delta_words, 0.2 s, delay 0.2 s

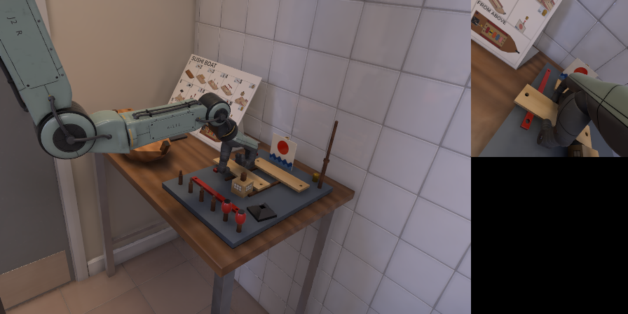R 49 506 882, 0 100 1, 75 -1 66, 28, tips 21 24 130, 22 89 131, 8 53 84, -13 48 75. Base. Camera 1372, 5 46 89, 100 -10 0

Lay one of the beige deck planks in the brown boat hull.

R up 2 close 15t500507499i501493498m500500495r500501496 B500500500
